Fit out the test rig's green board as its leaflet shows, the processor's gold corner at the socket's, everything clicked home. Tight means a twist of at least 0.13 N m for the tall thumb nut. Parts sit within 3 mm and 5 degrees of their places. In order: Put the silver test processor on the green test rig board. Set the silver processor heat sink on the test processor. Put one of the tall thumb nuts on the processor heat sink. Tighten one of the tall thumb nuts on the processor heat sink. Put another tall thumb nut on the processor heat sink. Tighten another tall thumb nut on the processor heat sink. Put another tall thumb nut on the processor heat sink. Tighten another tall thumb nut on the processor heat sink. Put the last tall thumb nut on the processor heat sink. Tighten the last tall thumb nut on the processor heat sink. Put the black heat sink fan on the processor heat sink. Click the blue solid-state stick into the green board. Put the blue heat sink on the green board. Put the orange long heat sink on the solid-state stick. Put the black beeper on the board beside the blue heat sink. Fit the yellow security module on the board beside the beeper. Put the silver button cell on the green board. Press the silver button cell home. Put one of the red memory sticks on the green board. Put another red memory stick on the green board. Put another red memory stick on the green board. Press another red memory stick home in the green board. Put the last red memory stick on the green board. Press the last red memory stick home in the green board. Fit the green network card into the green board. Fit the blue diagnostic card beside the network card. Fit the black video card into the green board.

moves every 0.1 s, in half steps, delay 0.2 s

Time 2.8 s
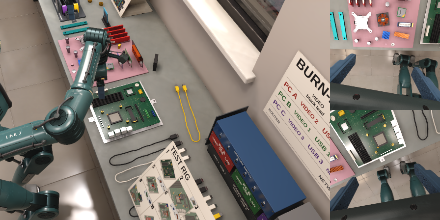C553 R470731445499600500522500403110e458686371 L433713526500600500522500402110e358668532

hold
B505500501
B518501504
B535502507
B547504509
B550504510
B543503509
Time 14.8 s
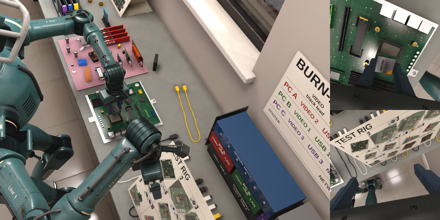C553 R519704346516599504523500403110e460688304 L482778451500600501413500450033e445722516

hold
L501500502500500500500
hold
hold
L500504500
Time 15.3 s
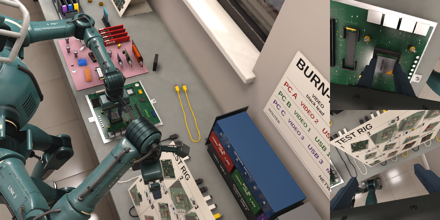C553 R519704346517599504523500403110e460688304 L483783449500600500409500458033e445724514

L499508498
L499512498
L500514500
hold
hold
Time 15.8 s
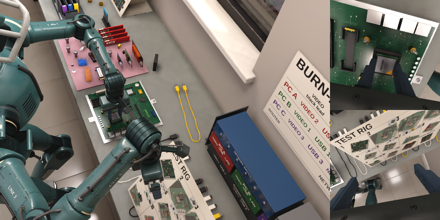C553 R519704346516599504523500403110e460688304 L483784449500600500409500458033e445725514

hold
L500500500
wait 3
L500500500500500500510
L500500500500500500507
hold
hold
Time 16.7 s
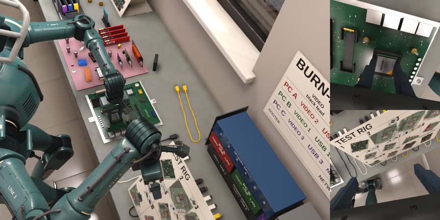C553 R519704346516599504523500403110e459688304 L483785449500600500409500458033e445725514

L500492500
L498474501
L494458512
L487452535
L476454564500500500535
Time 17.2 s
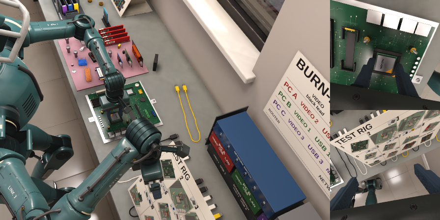C553 R519704346516599504523500403110e460688304 L482783449500600500409500458040e445724514

L464462594
L454470614
L452480624500500500500
L450486625e393480578
L450490625e386480568
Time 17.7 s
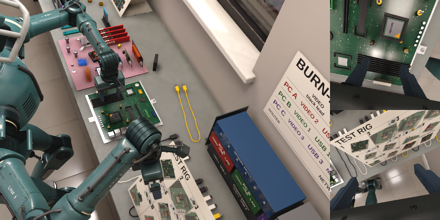C553 R519704346516599504523500403110e460688304 L475772468500600500409500458063e433719530

L449494626e379480559
L449498626e379482546
L449500626e383480533
L450500628
L450502628
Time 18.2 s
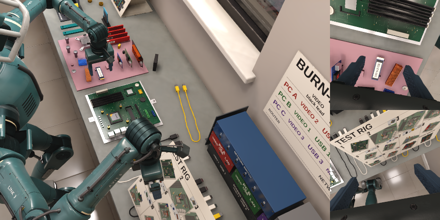C553 R519704346516599504523500403110e459688303 L462770500501600500409501458075e402714547

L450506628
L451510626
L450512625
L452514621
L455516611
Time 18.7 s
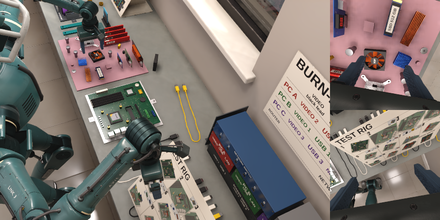C553 R519704346517599504523500403110e459688304 L449771534501600500409501458075e375710550

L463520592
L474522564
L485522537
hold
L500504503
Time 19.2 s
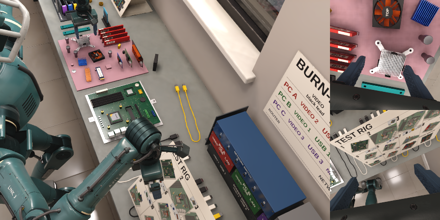C553 R519704346517599504523500403110e459688304 L438775559501600500409501458075e365708548

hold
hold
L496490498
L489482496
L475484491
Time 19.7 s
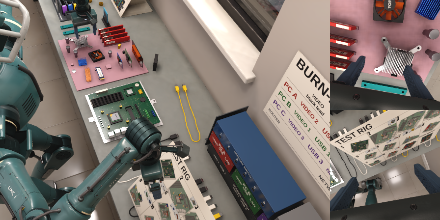C553 R519704346516599504523500403110e459688304 L438777561501600500409501458075e365708548

L466496489
L469510489
L481518492
L492514496
hold
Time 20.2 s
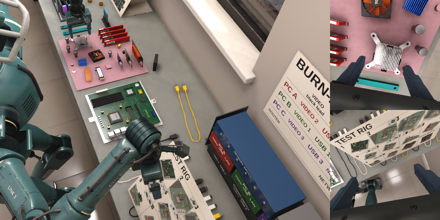C553 R519704346517599504523500403110e459688304 L431776559501600500409501458075e359706546

hold
hold
L500518500
L500538500
L500544500
L501536502
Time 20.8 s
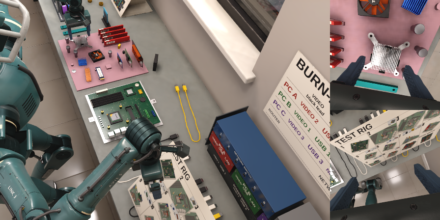C553 R519704346517599504523500403110e459688304 L431778559501600500409501458075e358706546

L500522500
hold
hold
L500500500500502500460
L500500500500502500460
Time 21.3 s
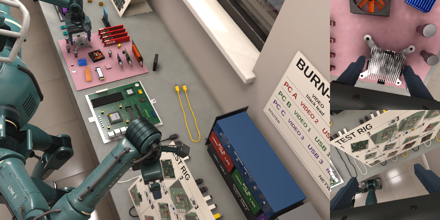C553 R519704346516599504523500403110e459688304 L431786559501600500409501458075e361706547

L500500500500500500460
L500500500500500500460
L500500500500500500490
L500500500500500500490
L500500500500500500490
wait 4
L500476500
L502452499
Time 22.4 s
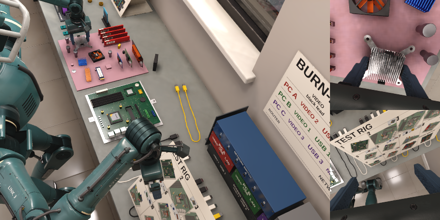C553 R519704346516599504523500403110e459688304 L431786559501600500409501459063e361706547

L505442494
L508448481
L523458454
L536468426
L548476402
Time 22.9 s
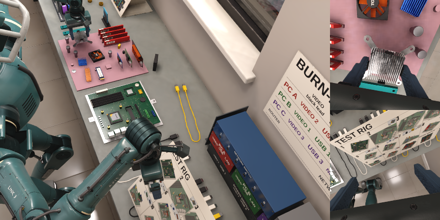C553 R519704346516599504523500403110e459688304 L432776557501600500409501459063e359705546

L552482388
L556488380
L556492380497500500500e585518512
L557494382e599514507
L557496382
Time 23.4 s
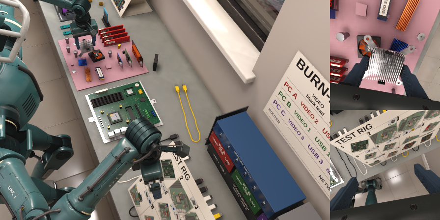C553 R519704346517599504523500403110e459688304 L443770532500600501409501459063e370709549

L555498381
L555498381
L556500380
L556502380e625514456
L555504381e623510443
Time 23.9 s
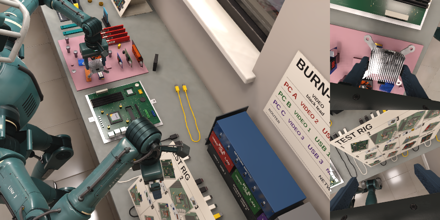C553 R519704346517599504523500403110e460688304 L458769501500600500409500459063e399714548

L555504381e615512433
L555508381e608512424
L554510384
L550510395
L543512408
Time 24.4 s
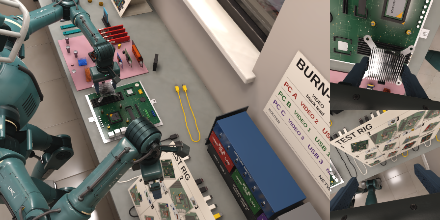C553 R519704346517599504523500403110e460688304 L473771470500600500409500459063e430718532

L531514435
L518516461
L508512484
L504504495
hold
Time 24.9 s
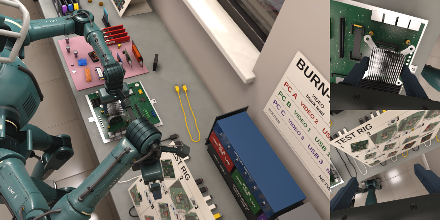C553 R519704346516599504523500403110e460688304 L482774450500600499409500459063e445721515

L500498500502500499500
hold
hold
hold
L500502500
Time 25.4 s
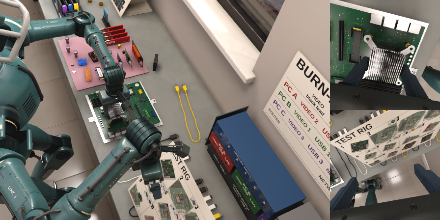C553 R519704346516599504523500403110e459688304 L483775449501600500409501459063e446721514

L500506500
L498510501
L498512501
L500512500
L500510500
L500510500
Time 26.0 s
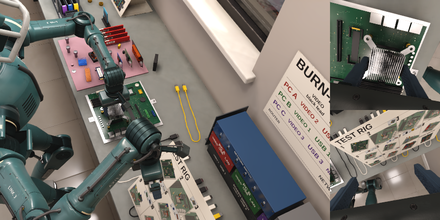C553 R519704346516599504523500403110e459688304 L482777449500600500409500459063e446722515

L500512500
L500512500
L500510500
L500506500
hold
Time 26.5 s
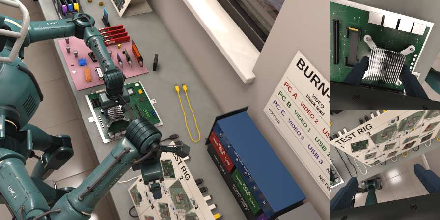C553 R519704346516599504523500403110e459688304 L483780449500600500409500459063e445724514

hold
L500500500500500500500
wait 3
L500500500500500500510
L500500500500500500507
hold
hold
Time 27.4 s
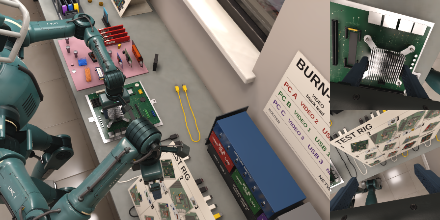C553 R519704346516599504523500403110e459688304 L483781449500600500409500459069e445724514

L500494500
L500476503
L499462511500496500500
L494460535500484500500
L490466566500470500461
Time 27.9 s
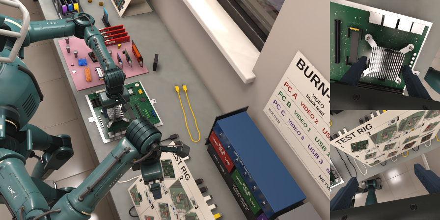C553 R519704346516599504523500403110e459688304 L483777449500600500409500459070e445723514

L485472601500456500500
L482480623500450500500
L479490633500446500500
L479494633500446500500e410484573
L480498634501448502500
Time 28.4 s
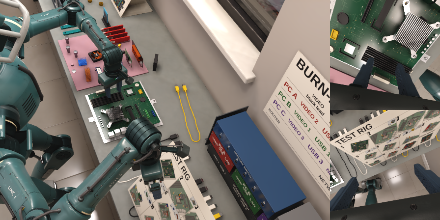C553 R519704346516599504523500403110e459688304 L479770472501600500428500431039e434719529

L480500634501448502500
L479506636500448500500
L479508636500446500500
L480510634500446500500
L482512630500448500500e438488518
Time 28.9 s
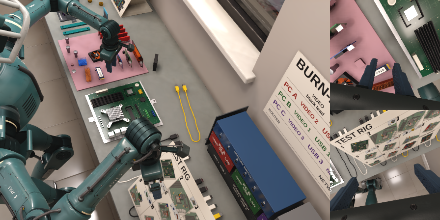C553 R519704346517599504523500403110e460689304 L474770507501600500468500405031e410717544

L482514620502448499500e449490512
L485518601502454499500e465496507
L488522570501468502500e480502503
L495518542501484502500e491500502
L498510520
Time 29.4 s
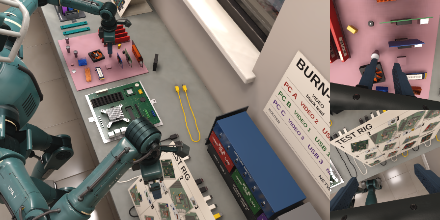C553 R519704346517599504523500403110e459688303 L469774538501600499513499401031e395715548

hold
hold
hold
L500518497
L500534497
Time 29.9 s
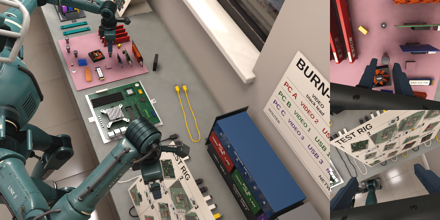C553 R519704346517599504523500403110e460689304 L469776541500600500517500401031e394715549

L500540500
L501532502
L500520500
hold
hold
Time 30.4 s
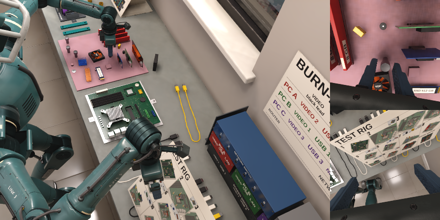C553 R519704346517599504523500403110e460689304 L469783541500600500517500401031e395717548

L500498500499500498469
hold
L500500500500500500500
hold
hold
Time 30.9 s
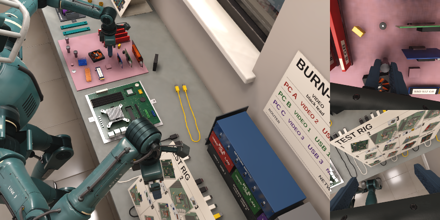C553 R519704346517599504523500403110e460689304 L469784541501600499517499401018e394717548

hold
L502480493500490500500
L505460481500478500500
L513446452502458499500
L521448423500438500500
L527454398500428500500
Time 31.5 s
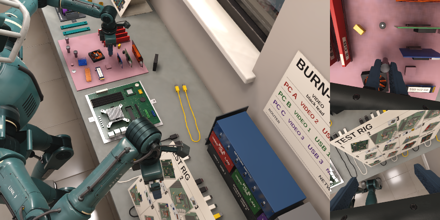C553 R519704346516599504523500403110e460689304 L469780540501600500524500403017e394716548

L529464381500424500500e563498484
L530474373500424500500
L532482371500424500500
L532488371498424501500
L530492370498424501500
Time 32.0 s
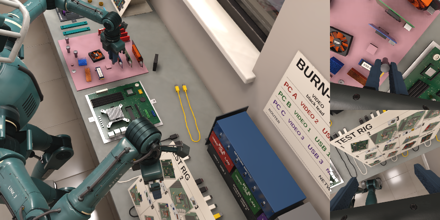C553 R519704346517599504523500403110e460688304 L476769513500600501576500435017e408716545

L529498368500424500500e588508444
L529502371500424500500
L527508382499424498500
L525514399499430498500
L518520428499452498500
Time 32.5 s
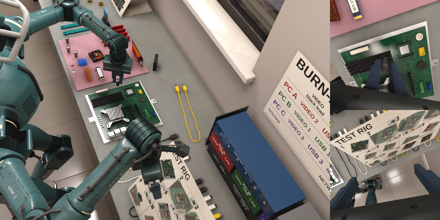C553 R519704346517599504523500403110e460688304 L483767479499600501600501496017e431719532

L510524457499476498500
L504516482500490500500
hold
L500500500
hold
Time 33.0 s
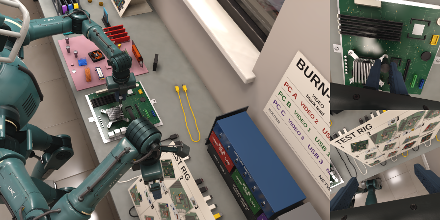C553 R519704346516599504523500403110e459688304 L487772463499600500595501532017e441723521

hold
L500504500499500498500
L500510500
L498514501500500497500
L500514503
L500514500
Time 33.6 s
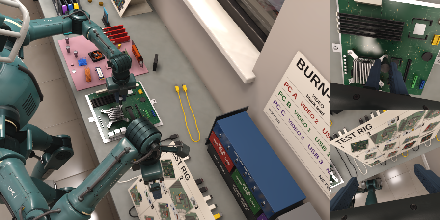C553 R519704346516599504523500403110e459688304 L487773462500600499594501533017e440724521

L500512500
L500508500
hold
hold
L500502500500550500500e503490500
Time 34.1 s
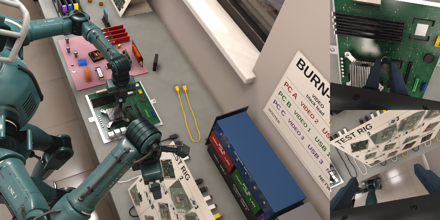C553 R519704346516599504523500403110e459688304 L487776463500600500594500533017e440725521

L500502500500598500500
L498502501500622500500
L498502501501624502500
L498502501501624502500e504486499
L498502501501622502500
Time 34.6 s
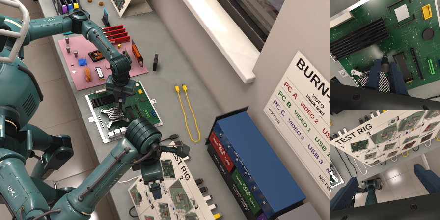C553 R519704346516599504523500403110e459688304 L487776463500600500595500467017e440724521

L498502501501622502500
L498502501501624502500e503486500
L498502501501624502500
L498502501501624502500
L498502501501624502500
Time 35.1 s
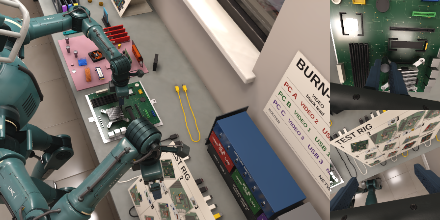C553 R519704346517599504523500403110e459688304 L487776463500600500513500401017e441720522

L498502501501624502500
L498502501501622502500e503484500
L498502501501622502500
L500502503503624500500
L500502503503624500500
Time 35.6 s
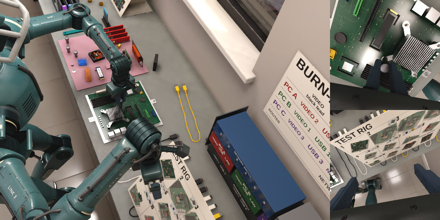C553 R519704346516599504523500403110e459688304 L487776463500600499418500443017e441718522

L500502503503624500500
L500502503503624500500
L500502503501624502500e503490498
L500502503501622502500
L500502503502622499500
